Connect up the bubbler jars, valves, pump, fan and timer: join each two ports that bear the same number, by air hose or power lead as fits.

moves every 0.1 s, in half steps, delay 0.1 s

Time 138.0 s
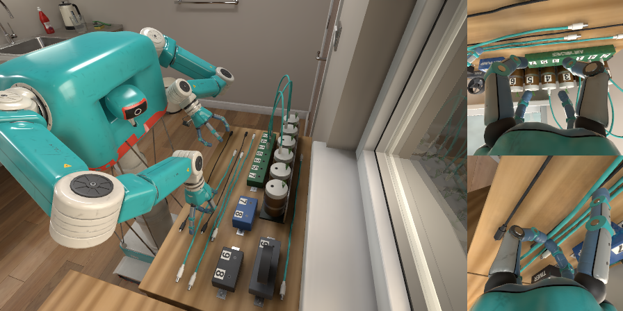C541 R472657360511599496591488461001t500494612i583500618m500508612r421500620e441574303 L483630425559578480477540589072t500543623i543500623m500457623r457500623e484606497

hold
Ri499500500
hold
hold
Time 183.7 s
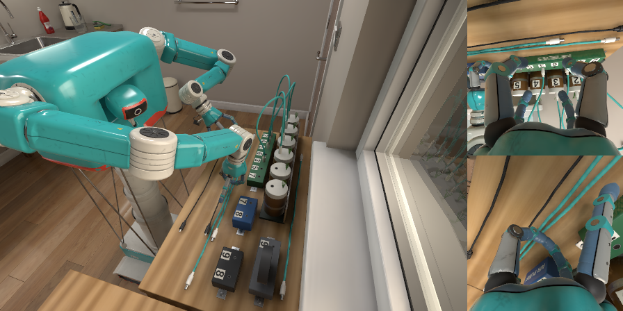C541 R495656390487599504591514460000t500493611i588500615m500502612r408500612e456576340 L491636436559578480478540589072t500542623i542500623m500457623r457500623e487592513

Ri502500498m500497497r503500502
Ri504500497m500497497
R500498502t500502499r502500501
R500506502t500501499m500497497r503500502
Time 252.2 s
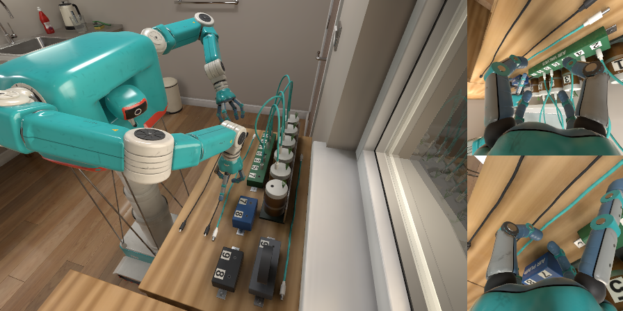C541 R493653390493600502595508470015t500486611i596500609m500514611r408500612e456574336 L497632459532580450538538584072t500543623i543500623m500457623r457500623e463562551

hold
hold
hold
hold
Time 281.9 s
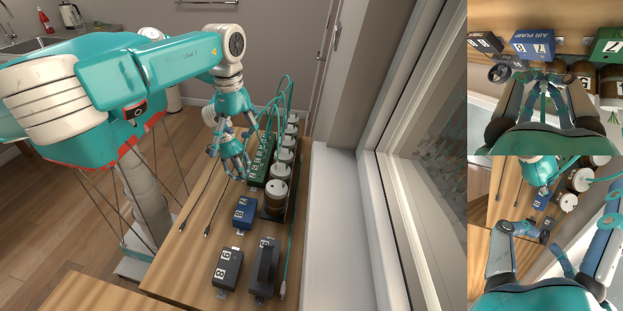C541 R500581358515599496583486446026t500480611i596500608m500519611r404500608e441531310 L508633377535584459474550582006t500509622i512500622m500489623r491500622e492592470

R478462399493488486500 L562452471530492505500e504428421
R475462400492488488500 L560456472526492504500
R477462401492488488500 L553468475522494503500
R480464407494490488500e433492450 L546480480518496502500
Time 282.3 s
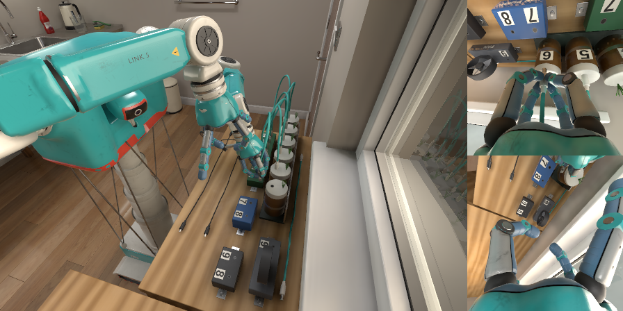C541 R495574336525597493586475455026t500480611i596500608m500519611r404500608e426530296 L521625371534591478468533589006t500509622i512500622m500489623r491500622e491578453

R481470422496492489500 L536492486512498501500i472499480m501532474r524499483
R485476441496492491500 L525498489506498499500i472499480m501533474r524499484
R491482459497494495500 L515504495t500478484i472499480m501533474r523499484
R495488476 L509504498i472499480m501533474r523499484
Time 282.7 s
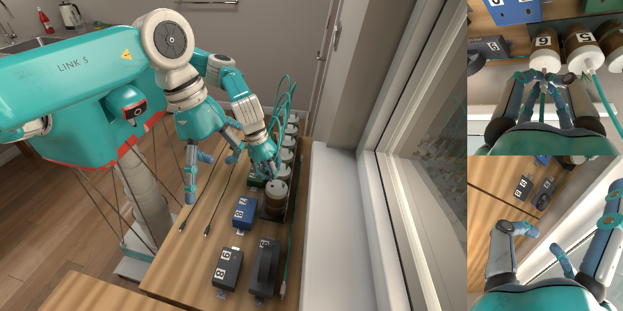C541 R492569323531595493586468460026t500480611i596500608m500519611r404500608e416529289 L527625368534593485467527590006t500509622i512500622m500489623r491500622e487575445

Li472499480m501533474r523499484
R496496499498500500500 Li472499480m501533474r523499484
Li473499480m501533473r523499483
Li473499480m501533473r523498483
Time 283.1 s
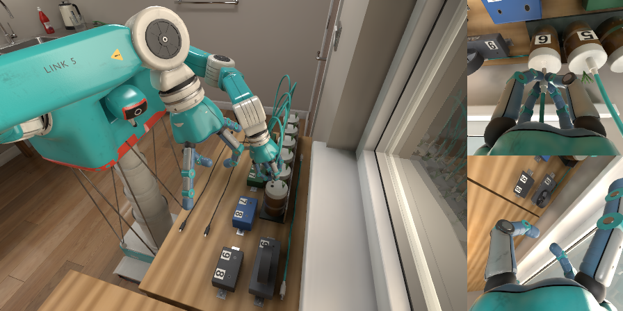C541 R492568321532595492586468461026t500480611i596500608m500519611r404500608e415529288 L528625368534593484467527590006t500509622i512500622m500489623r491500622e487575445

Li473499480m501533473r523498483
Lt500477483i473498480m501533473r523498484
Li473498480m501533473r523498484
Li473498480m501533473r523498484
Li473498480m501533473r523498484
Li473498480m501533473r523498484
Li473498480m501533473r523498484
L498500500502500502500i473498480m501533473r522498485
L498504498i473498480m501533473r522498485
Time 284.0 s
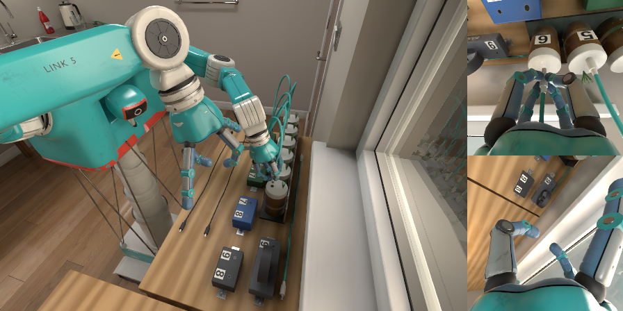C541 R492568321531595492586468461026t500480611i596500608m500519611r404500608e415529288 L528626369534593484467527590006t500509622i512500622m500489623r491500622e487575445

L498510498501500504500i473498480m501533473r522498485
L498512500i473498481m502533473r522498485
L498512500499500504500i473498481m502533473r522498485
L498512500t501477483i473498481m502533473r522498485
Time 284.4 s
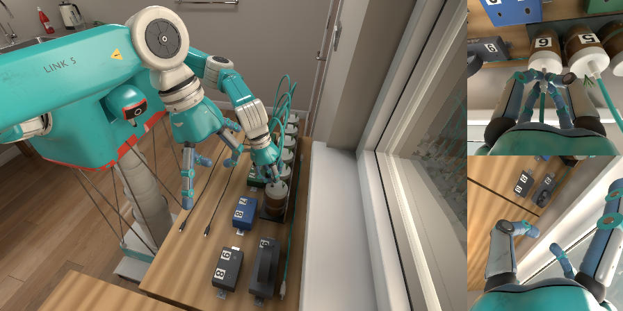C541 R492568321531595492586468461026t500480611i596500608m500519611r404500608e415529288 L528628368531594485466526590006t500509622i512500622m500489623r491500622e486576443

L498510500t501477483i473498481m502533473r522498485
L498508502t501477483i473498481m502533473r522498486
Lt501477483i473498481m502533473r522498486
L498504500t501477483i473498481m502533473r522498486
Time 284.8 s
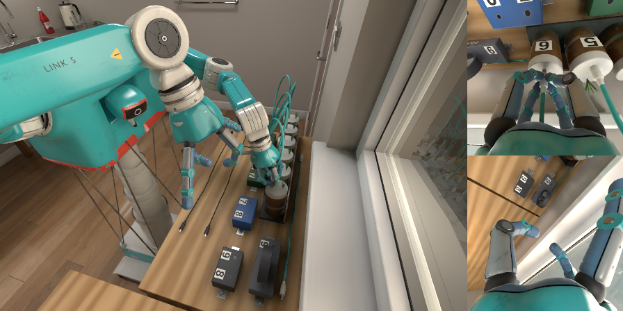C541 R492568321532595492586468461026t500480611i596500608m500519611r404500608e415529288 L528630368531594485466526590006t500509622i512500622m500489623r491500622e485577443

Lt501477483i473498481m502533472r522498485
Lt501477483i473498481m502533472r522498485
Lt501477483i473498481m502533472r522498485
L498506500t501477483i473498481m502533473r522497486
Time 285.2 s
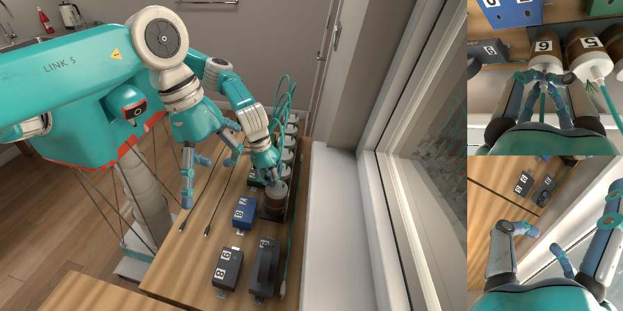C541 R492568321532595492586468461026t500480611i596500608m500519611r404500608e415529288 L528630368531594485466526590006t500509622i512500622m500489623r491500622e485577443

L498514500t501477483i473498481m502533472r522497486
L498522500t501477483i473498481m502534472r522497486
L498528502t501477483i473498481m502534472r522497486
L498532502t501477483i473498481m502534472r521497486
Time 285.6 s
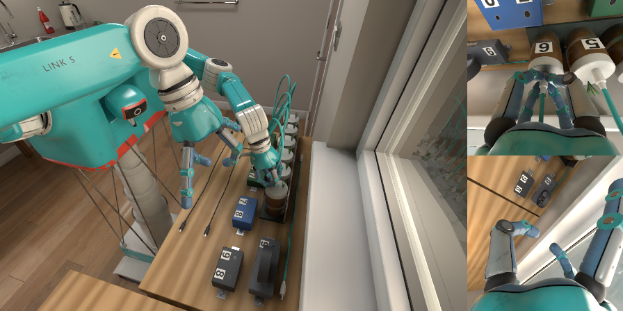C541 R492568322532594492586468461026t500480611i596500608m500519611r404500608e415529288 L528632368531594485466526590006t500508622i512500622m500489623r491500623e485578443

L500532500t500480486i472500479m500531477r527500478
L498524500
L498514500
L498504500
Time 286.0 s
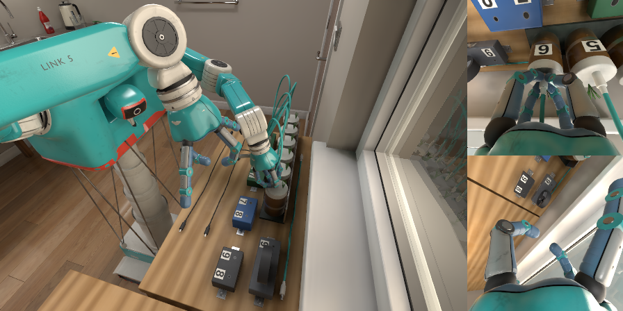C541 R492568322532595492586468461026t500480611i596500608m500519611r404500608e415529288 L528633368531594484466526590006t500508622i512500622m500489623r492500622e485579443

L498496500
L498494500
L498494500
hold
hold
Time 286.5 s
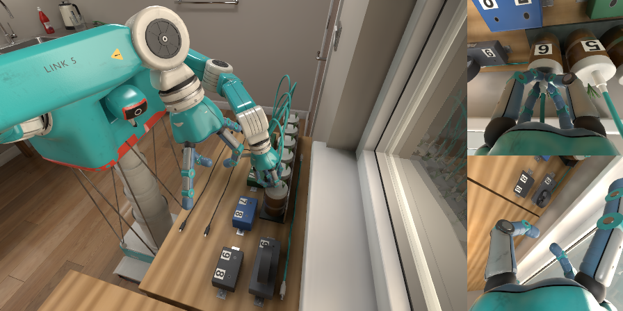C541 R492568321531595492586468461026t500480611i596500608m500519611r404500608e415529288 L528633368530594485466526590006t500508622i512500622m500489623r492500622e485578443

R508498508t500502500m500498500 Lt500486492i481500488m500522486r519500487
R523498515t500503499i500500501m500496498r501500501 L498496500t500497499i495500498m500506498r505500498
R541498526t500503500m500497500r499500500 Lt500501500i501500500m500499500r499500500
R558498536t500502499m500497498r501500500 Lt500502500i502500500m500498500r498500500
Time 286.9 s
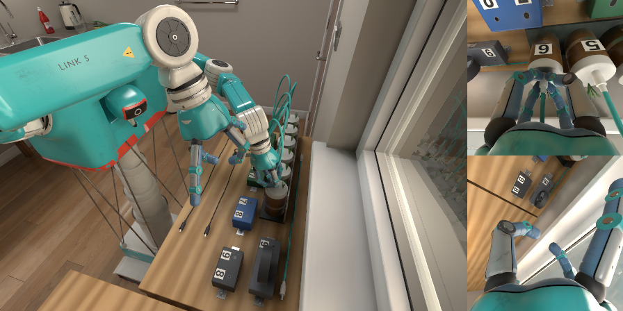C541 R497568324531595492586468461021t500482611i596500608m500517611r404500608e420529291 L528632368531594485466526590009t500510623i513500623m500487624r490500623e485578443

R574500545t500504498i496500504m500494497r503500503 L498496502t500503499i503500499m500497499r497500499
R583500551t500501500i499500500m500499500r501500500 L493494503t500505499i505500499m500495499r494500499
R577500548t500502499i499500501m500496499r499500499e564504564 L486488507t500515500i514500501m500487500r484500500
R563498541500500498500t500499501i502500498m500502502r497500497e552500559 L475480513500502500500t500522501i521500501m500480500r478500501
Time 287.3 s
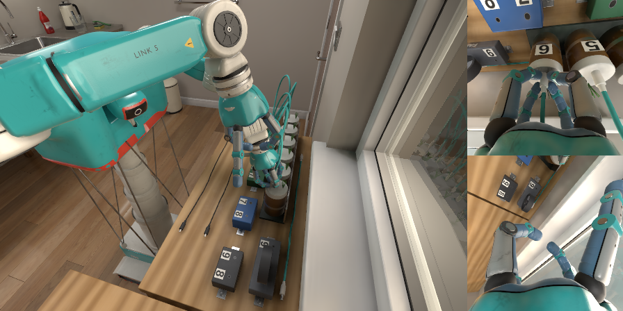C541 R514569334531595492586468461015t500485610i594500610m500513609r407500612e436530304 L527632369531594485466526590023t500517622i519500622m500481623r483500622e486578445

R545498529r498500498 L458474521500504500500t500525501i526500501m500476500r474500501
R529496519 L444472530502506498500i517500500
R512498509i503500498 L432470540502508498500t500509500e527498553
Rr498500498 L426470547502510500500
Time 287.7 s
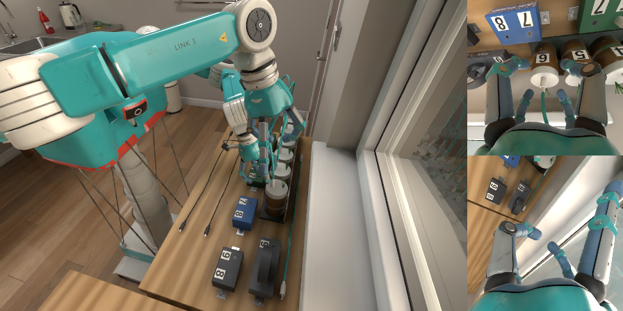C541 R522569338532595492586468461017t500484611i594500611m500515611r408500612e441531311 L516626374531594484470526592069t500542623i542500623m500459623r459500623e491579455

Ri502500498 L435470561502510500500
Rr498500498 L450472575502508500500m500499500
L474476588502506500500
L490478598
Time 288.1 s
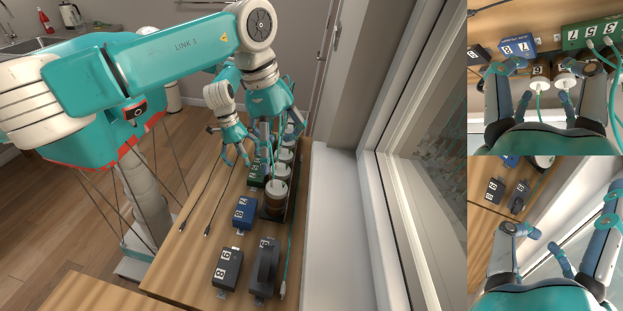C541 R522569338532594492586468461018t500484611i596500609m500515611r410500614e441531311 L505621390530594483476525594072t500543623i543500623m500457623r457500623e496579470

L501478605500502500500
R498496502r496500497 L504480608
L504480608
L505480606502502502500
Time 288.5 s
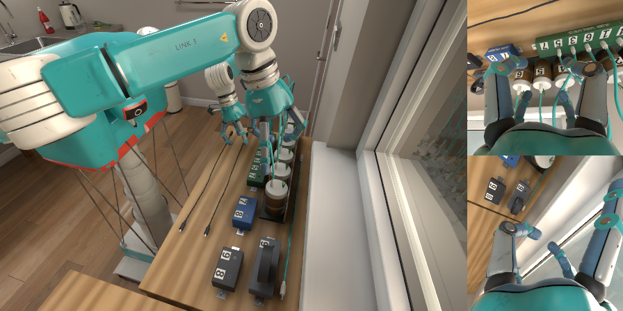C541 R522568339532594492586468461018t500484611i596500609m500515611r408500612e441531311 L506617413530594482477525594072t500543623i543500623m500457623r457500623e497578493

Rr497500497 L505478606e484478609
Rr497500497 L504478608500502500500e474472607
Rr497500497 L504480608
L504480608500502500500
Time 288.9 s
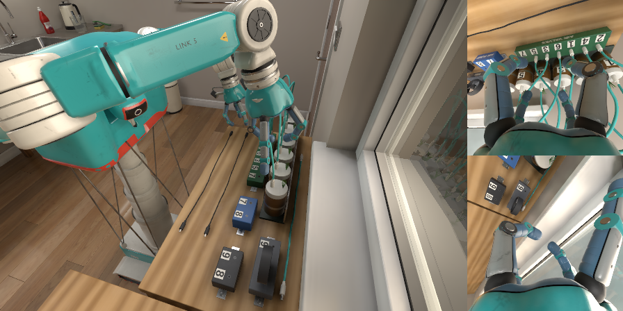C541 R522568339532594492586468461018t500484611i596500609m500515611r407500611e441531311 L507613433530594482478525594072t500543623i543500623m500457623r457500623e494574511

L505480606
L505480606502502500500
L505480606
L505478606
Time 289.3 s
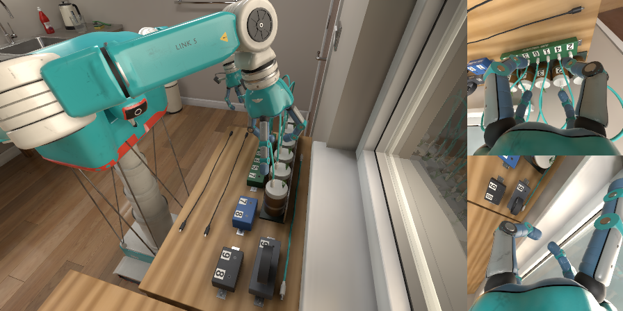C541 R522568339532594492586468461018t500484611i596500609m500515611r407500611e441531311 L509609459529594482480525595072t500543623i543500623m500457623r457500623e478565538

L503480595500502500500
L503484579
L502488556
L502492535
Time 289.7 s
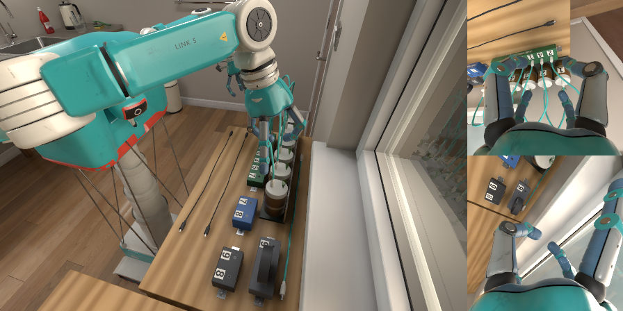C541 R522568339532594492586468461018t500484611i596500609m500515611r407500611e441531311 L509606476529594482481525595072t500543623i543500623m500457623r457500623e463554551

L500494518
hold
L498498500
hold
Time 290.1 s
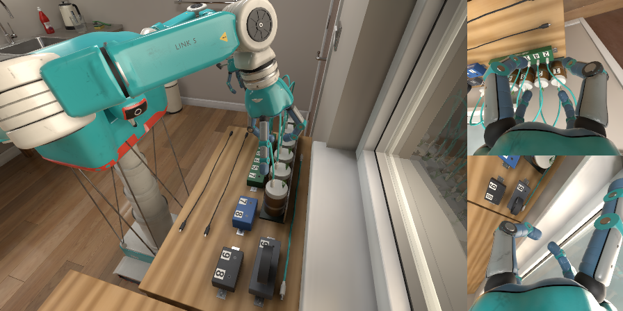C541 R522568339532594492586468461018t500484611i596500609m500515611r407500611e441531311 L509605478529594482481524595072t500543623i543500623m500457623r457500623e461552552

hold
R498504500e504518499 L498504502e500506500
R498518500e509544496 L498518502e500522500
R500532500e512564494 L498530500e502540500
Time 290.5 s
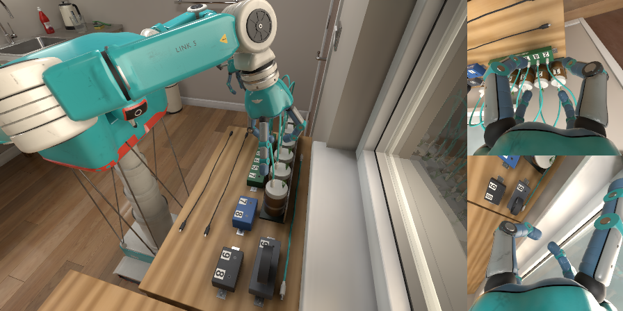C541 R522570338532594492586468461018t500484611i596500609m500515611r407500611e442535311 L509607478529594482481524595072t500543623i543500623m500457623r457500623e461554552

R500542500e512572494 L500540500e502548500
R498552502e512578494 L500550500e502554500
R498556502502500502500e510580494 L498556500e502556500
R498548500e509570496 L498548500e502552500
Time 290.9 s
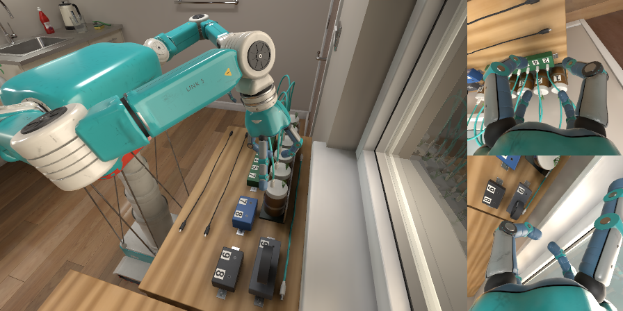C541 R522582339532595492586468461018t500484611i596500609m500515611r407500611e444551309 L509619478529594482481524595072t500543623i543500623m500457623r457500623e461566552

R498538500500500500500e507556497 L500536502500500500500e502544500
R498536502e507552497 L498536502e502540500
R498536502e507552497 L498536502e500536500
R500536500e506552499 L500536500e502538500
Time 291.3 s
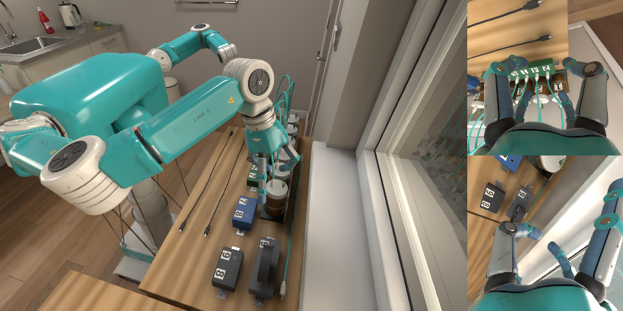C541 R522590339532595492586468461018t500484611i596500609m500515611r407500611e446563309 L510627478529594482481524595072t500543623i543500623m500457623r457500623e462575552

R498540500e507558497 L500538500e502544500
R498540500e509560498 L498540500e502544500
R498536500e508556500 L498536500e500540500
R498536500e508556500 L498536502e500540500
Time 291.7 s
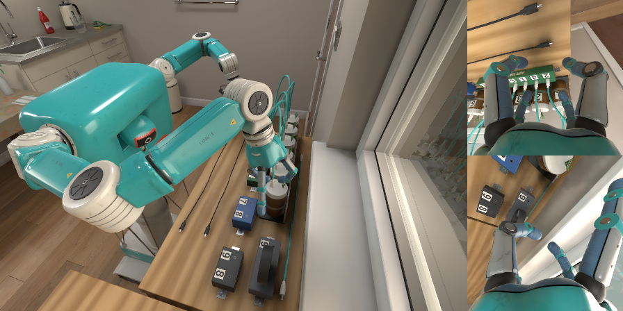C541 R522599338532595492586468461018t500484611i596500609m500515611r407500611e447576308 L510636478529594482481524595072t500543623i543500623m500457623r457500623e462584552

R498536502e510562500 L498536502e500540500
R498528502e512558503 L498530502e500536500
R498516502e511544505 L498516500e500526500
Re507526504 Le500514502
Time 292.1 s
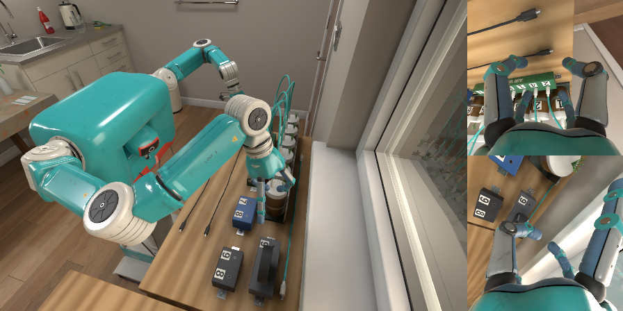C541 R522606339532595492586468461018t500484611i596500609m500515611r407500611e449587308 L509643478529594482481524595072t500543623i543500623m500457623r457500623e462591552

hold
hold
R498500502
hold
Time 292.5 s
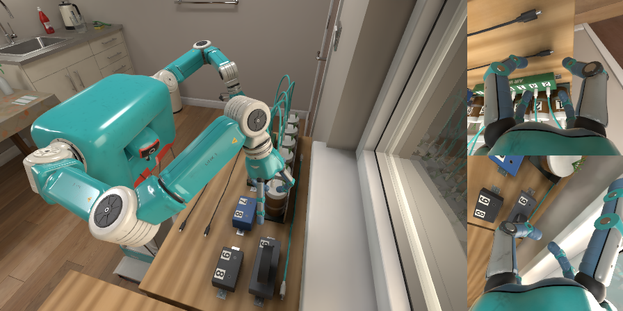C541 R522606339532594492586468461018t500484611i596500609m500515611r407500611e450588309 L509643478529594482481524595072t500543623i543500623m500457623r457500623e462591552

R500500500
R507508497
R515518495
R526534494
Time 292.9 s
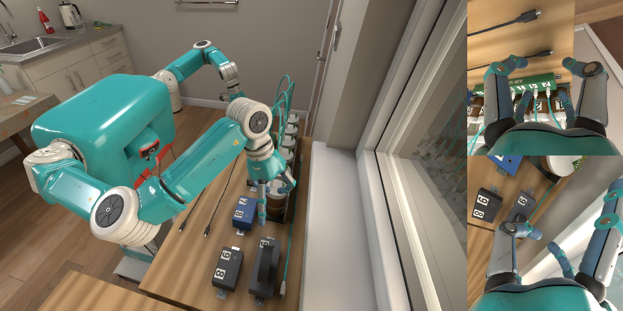C541 R524608338532594492586468461018t500484611i596500609m500515611r407500611e450589309 L509643478529594482481524595072t500543623i543500623m500457623r457500623e462592552

R531546491
R525558491500502500500
R515564495
R511568498
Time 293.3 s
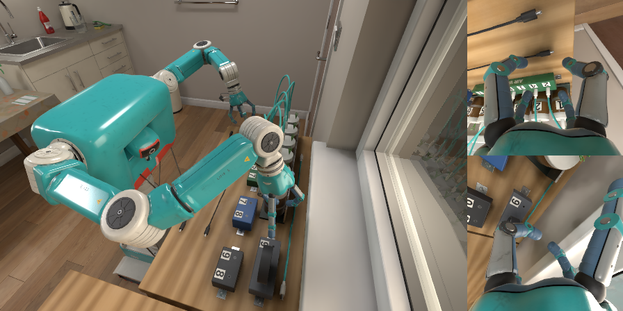C541 R529620336531595492586468460018t500484611i596500609m500515611r407500611e452596311 L509643478529594482481524595072t500543623i543500623m500457623r457500623e462592552

R510566500498496500500
R514566503500490502500
R520566502501488504500
R523564499503488505500
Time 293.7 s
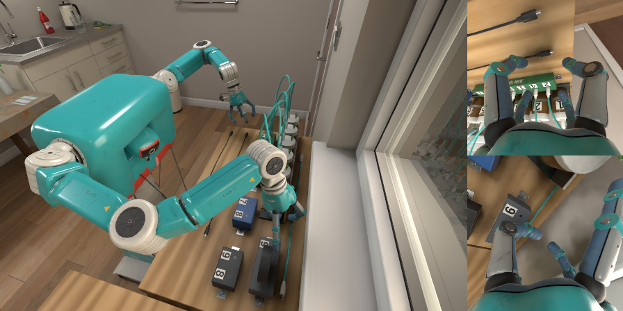C541 R533635337530595494589470465017t500484611i596500609m500515611r407500611e453603313 L509643478529594482481524595072t500543623i543500623m500457623r457500623e462592552

R523564497503488505500
R521562497501488506500
R518560494501490506500
R512546494499490506500
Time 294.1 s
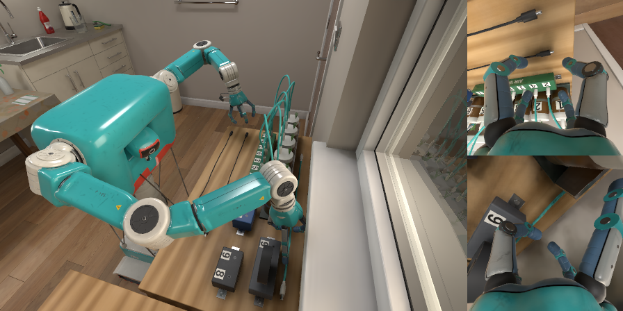C541 R538649336526597497593474473018t500484611i596500609m500515611r407500611e455608319 L509643478529594482481524595072t500543623i543500623m500457623r457500623e462592552

R505530495499492506500
R502510498
hold
hold
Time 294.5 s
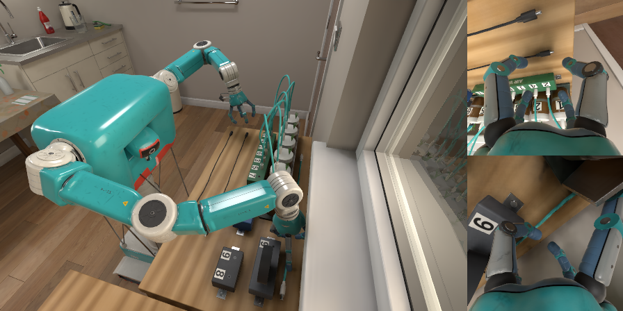C541 R539653335523597498594477476018t500484611i596500609m500515611r407500611e456609322 L509643478529594482481524595072t500543623i543500623m500457623r457500623e462592552

R498498502
R500504502500500502500
R500512500499498504500
R502520500499494506500
R502526500498494508500
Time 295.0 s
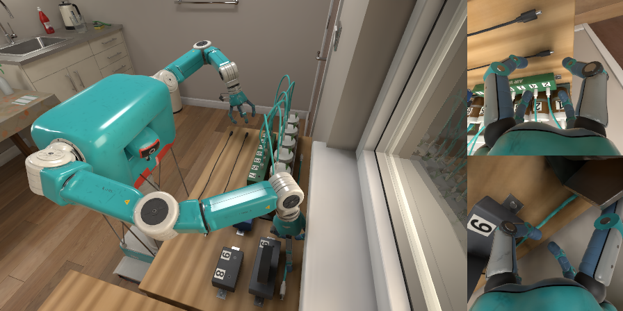C541 R540656335521598498595479478018t500484611i596500609m500515611r407500611e457609324 L509643478529594482481524595072t500543623i543500623m500457623r457500623e462592552

R502526502498496508500
R500522502497498505500
R498518502497498503500
R496516501
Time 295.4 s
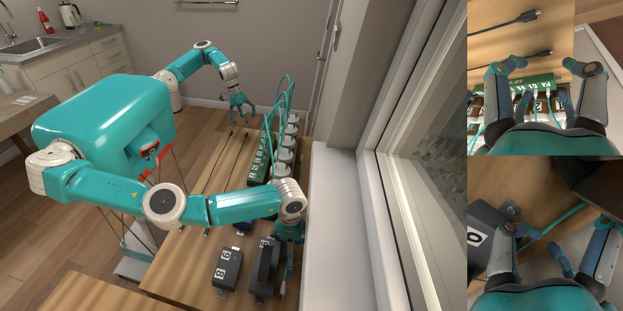C541 R540662335516599497597483480018t500484611i596500609m500515611r407500611e459610331 L509643478529594482481524595072t500543623i543500623m500457623r457500623e462592552

R496516501
R496516501498500502500
R498512502
R498512502t500499502
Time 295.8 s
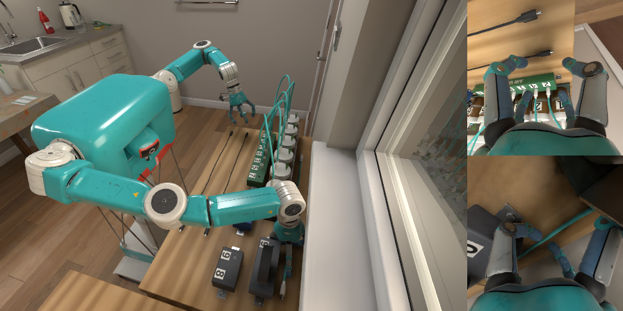C541 R540664335516599496597484481016t500485609i596500609m500515611r407500611e459611331 L509643478529594482481524595072t500543623i543500623m500457623r457500623e462592552

R498512502t500498503
Rt500498504
Rt500497505
Rt500496505
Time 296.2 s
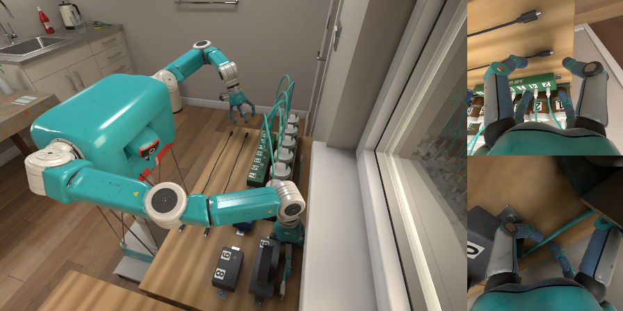C541 R539665335515599495597484481015t500487608i596500609m500515611r407500611e459611332 L509643478529594482481524595072t500543623i543500623m500457623r457500623e462592552

R502512500500500500500t500495505
Rt500494506
R500512502 L502498500
Rt500494507
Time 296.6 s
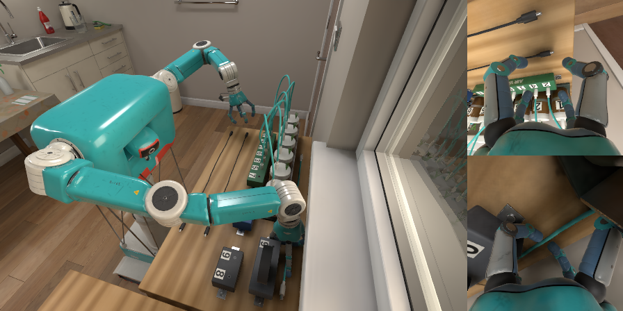C541 R540664335515599495597484481015t500486609i596500609m500515611r407500611e459611332 L509643478529594482481524595072t500543623i543500623m500457623r457500623e462592552

R500512502500500500500t500493507
Rt500496506m500498500
Rt500501503m500495500
Rt500502502
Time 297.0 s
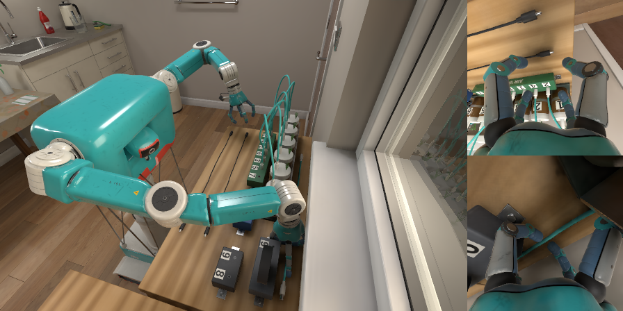C541 R539664335515599495597485481013t500487609i596500609m500514611r407500611e459611332 L509643478529594482481524595072t500543623i543500623m500457623r457500623e462592552

Rt500502502m500495500
Rt500502502m500495500
Rm500495500
Rt500502503m500496501
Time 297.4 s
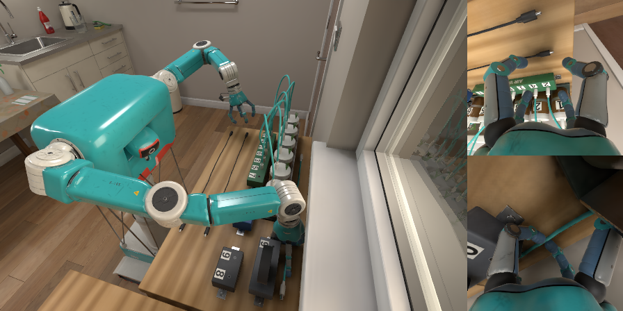C541 R540665336515599495597484481003t500492609i596500609m500508611r406500611e459611332 L509643478529594482481524595072t500543623i543500623m500457623r457500623e462592552

Rm500496501
Rt500499502m500499500
Rt500501500i499500501m500495497r498500498
Rt500503498i495500504m500491494r501500500
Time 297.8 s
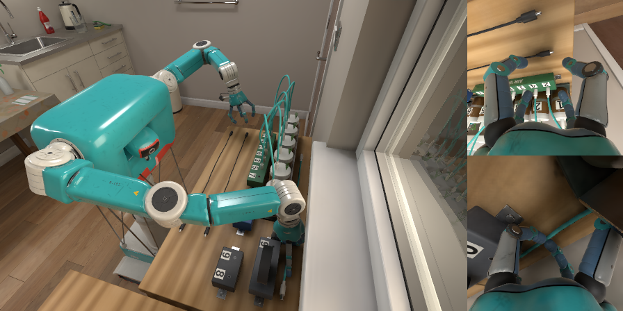C541 R540665336515599495597484481002t500492609i596500609m500508611r406500611e459611332 L509643478529594482481524595072t500543623i543500623m500457623r457500623e462592552

Rt500505497m500488492r504500503
Ri495500504r505500504
Ri495500504r505500504
Rr506500504
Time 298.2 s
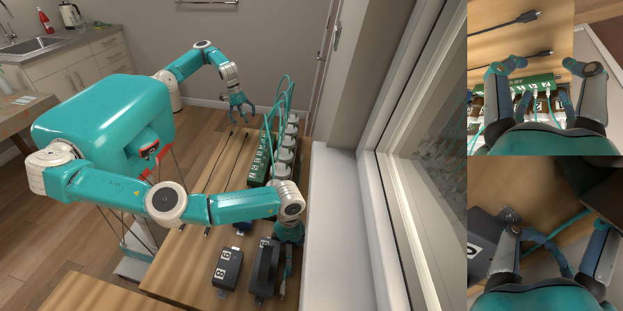C541 R540665336515599495597484481002t500492609i594500610m500507611r409500613e459611332 L509643478529594482481524595072t500543623i543500623m500457623r457500623e462592552

R498510500
R498508500r506500504
R498500500
R498492500r505500504
R498478500i495500504
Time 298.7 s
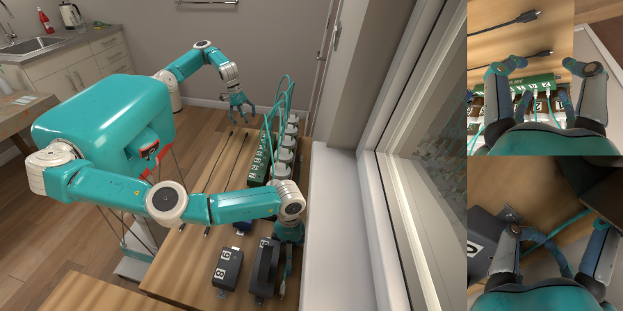C541 R540664335515599495597484481002t500492610i592500612m500507612r413500616e459611332 L510643478529594482481524595072t500543623i543500623m500457623r457500623e462592552

R500466500i495500504
R500466500i494500504
R498474500i494500504
R498484500i494500504
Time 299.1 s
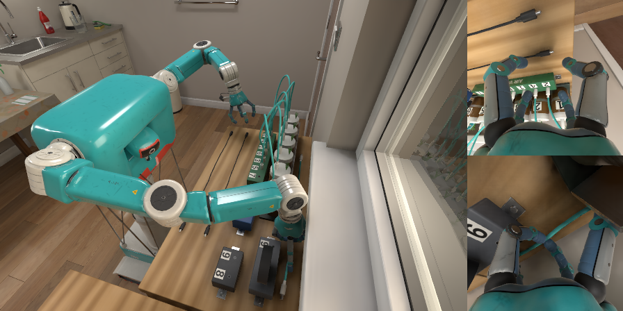C541 R540658335515599495597484481002t500492610i586500616m500507612r415500618e460608331 L510643478529594482481524595072t500543623i543500623m500457623r457500623e462592552

Ri494500503
Ri494500503
hold
Ri495500503
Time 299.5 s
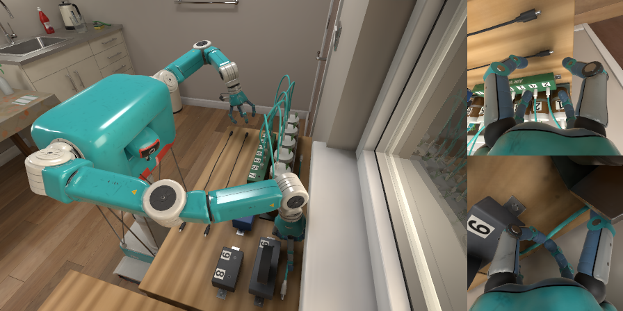C541 R540657335515599495597484481002t500492610i580500620m500507612r415500618e460608331 L510643478529594482481524595072t500543623i543500623m500457623r457500623e462591552

hold
hold
Ri499500500
Rt500506496
